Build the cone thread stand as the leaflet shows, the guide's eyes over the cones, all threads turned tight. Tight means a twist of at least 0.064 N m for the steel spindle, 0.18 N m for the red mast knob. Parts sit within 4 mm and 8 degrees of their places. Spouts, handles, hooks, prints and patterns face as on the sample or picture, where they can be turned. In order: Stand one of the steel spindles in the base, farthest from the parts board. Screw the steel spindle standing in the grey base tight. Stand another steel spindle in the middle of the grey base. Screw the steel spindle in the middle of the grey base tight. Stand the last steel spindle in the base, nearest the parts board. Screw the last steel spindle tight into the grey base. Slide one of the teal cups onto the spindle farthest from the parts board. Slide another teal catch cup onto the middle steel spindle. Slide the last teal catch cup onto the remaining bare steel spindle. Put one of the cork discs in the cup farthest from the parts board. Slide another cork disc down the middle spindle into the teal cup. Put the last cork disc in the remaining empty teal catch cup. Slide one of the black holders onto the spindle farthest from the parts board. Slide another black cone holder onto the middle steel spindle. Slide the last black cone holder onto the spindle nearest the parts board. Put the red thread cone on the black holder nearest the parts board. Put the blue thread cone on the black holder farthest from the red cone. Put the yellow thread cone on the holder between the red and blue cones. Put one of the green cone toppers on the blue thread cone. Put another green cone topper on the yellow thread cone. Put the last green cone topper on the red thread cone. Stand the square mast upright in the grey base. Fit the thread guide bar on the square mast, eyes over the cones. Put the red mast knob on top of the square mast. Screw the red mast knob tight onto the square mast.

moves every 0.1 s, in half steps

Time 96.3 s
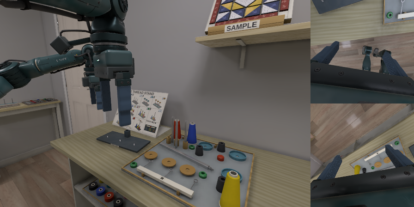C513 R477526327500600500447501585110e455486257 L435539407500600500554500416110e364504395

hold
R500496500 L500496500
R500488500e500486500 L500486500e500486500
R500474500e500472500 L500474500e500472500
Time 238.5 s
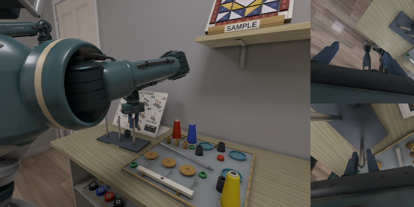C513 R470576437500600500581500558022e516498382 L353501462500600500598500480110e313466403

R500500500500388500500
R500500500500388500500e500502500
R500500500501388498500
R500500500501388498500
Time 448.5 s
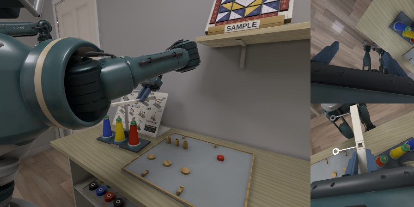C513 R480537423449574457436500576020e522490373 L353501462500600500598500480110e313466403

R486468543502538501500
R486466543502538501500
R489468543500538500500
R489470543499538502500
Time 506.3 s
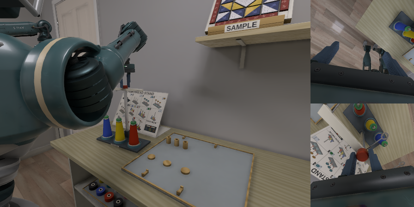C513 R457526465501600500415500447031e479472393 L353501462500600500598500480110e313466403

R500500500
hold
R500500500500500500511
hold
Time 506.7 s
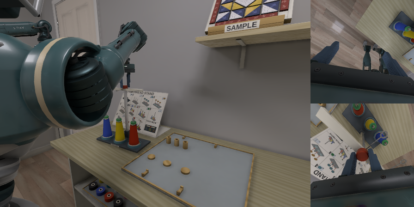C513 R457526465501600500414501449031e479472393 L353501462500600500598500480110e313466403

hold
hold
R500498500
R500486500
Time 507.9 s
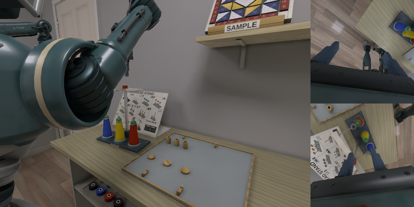C513 R459510443501600501433501426041e491458378 L353501462500600500598500480110e313466403

R505500427498474499500
R503502444499474502500
R503500463499476502500
R503500481498484499500
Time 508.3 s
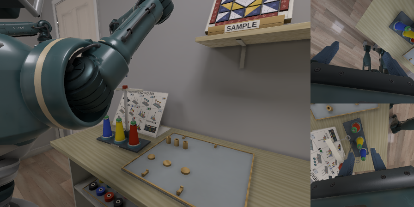C513 R459510433500600500448500415041e499455370 L353501462500600500598500480110e313466403

hold
hold
hold
hold
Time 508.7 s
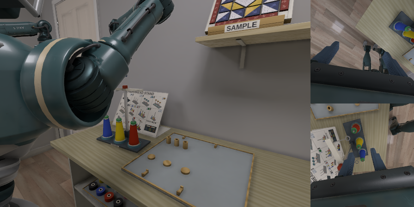C513 R459510433501600500449500414041e500455369 L353501462500600500598500480110e313466403

hold
hold
hold
hold
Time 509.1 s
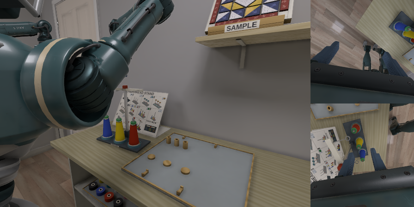C513 R459510433501600500448500414041e500455369 L353501462500600500598500480110e313466403

hold
hold
hold
hold
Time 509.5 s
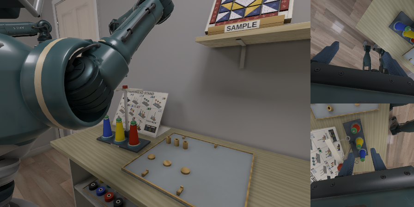C513 R459510433501600500448500414041e500455369 L353501462500600500598500480110e313466403

done
